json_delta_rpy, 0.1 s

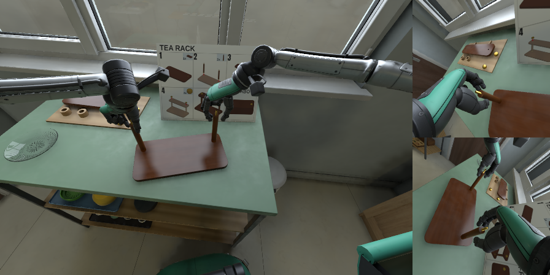R 529 -141 135, 1 -1 -100, 34 94 0, 27, tips 15 26 124, 24 67 125, 6 68 125, -10 40 66, -21 39 59. L 532 125 136, 1 -1 -100, -82 -58 0, 27, tips 15 -26 125, 24 -67 125, 6 -68 125, -10 -41 66, -21 -39 59. Base. Head -11 41. Camera 137 -17 492, 65 -15 -75, -20 -98 2

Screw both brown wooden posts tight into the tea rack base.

{"right": {"position": {"x": 0.6, "y": 0.6, "z": -0.7}, "rotation": {"roll": -0.2, "pitch": 0.0, "yaw": 11.8}}, "left": {"position": {"x": -0.4, "y": -0.5, "z": -1.0}, "rotation": {"roll": 0.2, "pitch": -0.1, "yaw": 11.7}}}
